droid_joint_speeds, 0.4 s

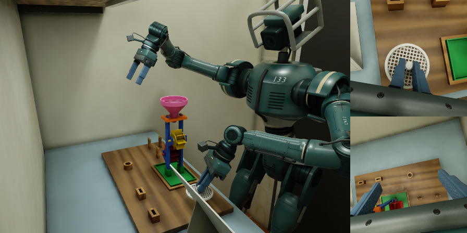R joints 113 52 -82 92 -98 95 47, 549 -295 395, 52 -6 -85, -14 -99 -1, 110. L joints 72 38 -84 109 -127 67 46, 505 77 88, 44 -25 -86, -49 -87 0, 14. Torso joints 428. Base. Camera 995 648 588, -53 -78 -32, -83 56 0

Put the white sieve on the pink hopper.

[0.00, 0.00, 0.00, 0.00, 0.00, 0.00, 0.00, 0.00, 0.41, -0.14, 0.24, 0.08, 0.36, 0.51, 0.26, 1.00, 0.000, 0.000, 0.000, 0.000]
